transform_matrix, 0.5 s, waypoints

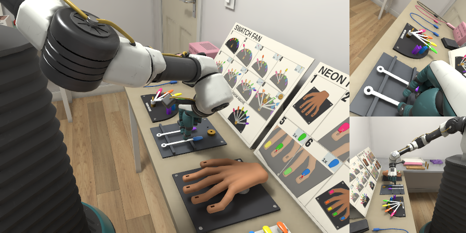R 305 -478 826, -3 12 -99, 67 74 7, 3, tips 15 34 124, 15 61 126, 6 43 74, -10 40 66, -21 39 59. Base. Camera -253 -819 1299, 70 47 -54, 56 -83 0
matrix: -0.740 0.672 -0.032 0.305 0.665 0.737 0.117 -0.478 0.102 0.065 -0.993 0.826; gripper: 0.003; thumb: 0.015 0.034 0.124; index: 0.015 0.061 0.126; middle: 0.006 0.043 0.074; ring: -0.010 0.040 0.066; little: -0.021 0.039 0.059
base: 0.000 0.000 0.000

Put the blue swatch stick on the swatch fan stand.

matrix: -0.748 0.663 -0.033 0.304 0.655 0.746 0.118 -0.478 0.103 0.067 -0.992 0.803; gripper: 0.004; index: 0.016 0.060 0.125; middle: 0.006 0.043 0.073
